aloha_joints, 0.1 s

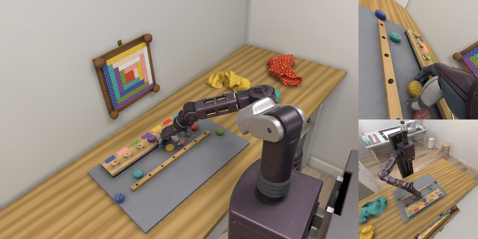R joints 84 65 -99 96 81 -39 8, 541 -266 27, 1 0 -100, 89 45 1, 47, tips 13 9 104, 20 69 105, 6 69 105, -8 33 55, -18 33 50. Torso joints 595. Base. Camera -37 399 881, 47 -62 -63, -83 -55 -9
[1.474, 1.129, -1.721, 1.671, 1.420, -0.686, 0.131, 0.59, 0.013, 0.009, 0.104, 0.020, 0.069, 0.105, 0.006, 0.069, 0.105, -0.008, 0.033, 0.055, -0.018, 0.033, 0.050, 0.595, 0.000, 0.000, 0.000]

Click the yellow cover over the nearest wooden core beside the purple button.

[1.475, 1.129, -1.721, 1.672, 1.419, -0.686, 0.132, 0.54, 0.013, 0.015, 0.104, 0.020, 0.063, 0.105, 0.006, 0.063, 0.105, -0.008, 0.033, 0.055, -0.017, 0.033, 0.049, 0.595, 0.000, 0.000, 0.000]
